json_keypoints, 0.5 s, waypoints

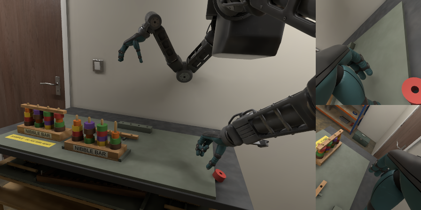R 483 -147 403, 0 0 -100, 100 0 0, 96, tips 15 -12 123, 21 106 124, 4 106 125, -13 107 122. L 60 122 74, 33 0 -94, -47 87 -16, 53, tips 15 -13 124, 24 -80 125, 6 -81 125, -10 -41 66. Base. Camera 94 735 400, 24 -94 -23, -96 -26 7
{"right": {"points": [483.3, -147.6, 522.7, 425.2, -147.5, 402.8, 541.2, -147.4, 402.6], "thumb": [14.9, -12.0, 123.1], "index": [21.1, 105.6, 124.2], "middle": [3.9, 106.3, 125.3], "ring": [-12.6, 106.7, 121.6]}, "left": {"points": [21.1, 122.1, 187.7, 43.1, 153.7, 68.4, 77.6, 90.8, 80.2], "thumb": [14.6, -12.9, 124.4], "index": [24.0, -80.4, 125.5], "middle": [6.2, -80.8, 125.3], "ring": [-9.8, -40.5, 66.1]}, "base": [0.0, 0.0, 0.000]}

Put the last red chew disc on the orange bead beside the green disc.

{"right": {"points": [483.5, -147.5, 522.6, 425.4, -147.4, 402.6, 541.4, -147.4, 402.6]}, "left": {"points": [-40.9, 121.6, 173.1, -13.5, 152.7, 54.6, 20.7, 89.6, 68.6], "thumb": [14.4, -13.0, 124.4], "index": [23.9, -80.6, 125.5], "middle": [6.3, -80.9, 125.4], "ring": [-9.8, -40.5, 65.5]}, "base": [0.2, 0.0, 0.000]}
